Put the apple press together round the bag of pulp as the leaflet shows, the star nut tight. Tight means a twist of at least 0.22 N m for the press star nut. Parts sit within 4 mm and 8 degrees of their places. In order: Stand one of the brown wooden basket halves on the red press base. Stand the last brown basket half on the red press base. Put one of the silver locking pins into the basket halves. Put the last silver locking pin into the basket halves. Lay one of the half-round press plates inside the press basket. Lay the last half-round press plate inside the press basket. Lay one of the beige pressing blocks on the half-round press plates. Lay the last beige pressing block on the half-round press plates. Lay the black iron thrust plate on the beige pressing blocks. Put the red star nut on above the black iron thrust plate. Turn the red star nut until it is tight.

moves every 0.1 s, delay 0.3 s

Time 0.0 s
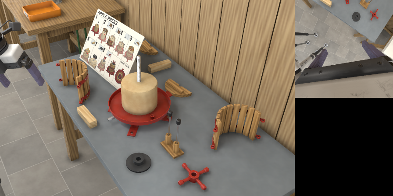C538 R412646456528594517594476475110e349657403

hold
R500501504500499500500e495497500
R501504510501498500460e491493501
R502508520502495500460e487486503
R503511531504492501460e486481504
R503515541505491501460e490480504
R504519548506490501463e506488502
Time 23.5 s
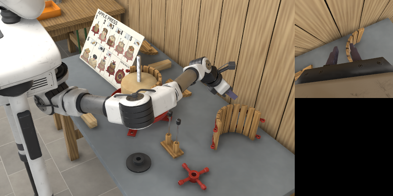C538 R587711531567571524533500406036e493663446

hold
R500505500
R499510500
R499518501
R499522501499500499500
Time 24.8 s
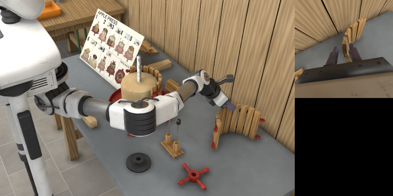C538 R587726531567570523533499405036e495671446

R500500500500500500464
R500500500
hold
hold
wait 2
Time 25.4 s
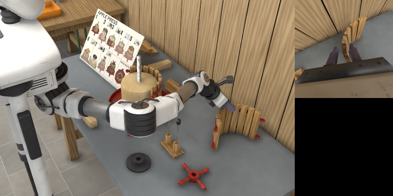C538 R587727531567570523533499405034e495671446

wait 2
R500497500
R499492500
R496483501500498500500
R491474501500496499500
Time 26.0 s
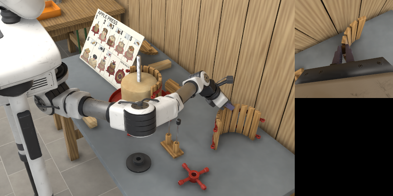C538 R587727531567570523532500405011e495671446

R482467502500492499500
R474461503500488499500e483476484
R466457504500485499500
R460456504500482499500
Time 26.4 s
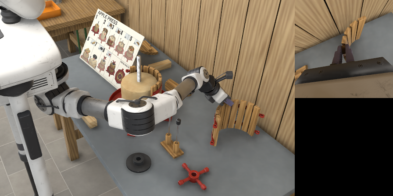C538 R583718532565571527538500408011e492666443

R457457505500481499500
R457457505500481499500
R457456505500481499500
R456456505500480499500
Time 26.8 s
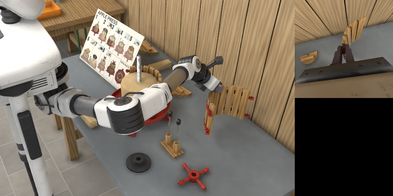C538 R567701534557571542559500419011e483658434

R456457505500480499500
R456457505500480499500
R456457504500481499500
R456457504501481499500
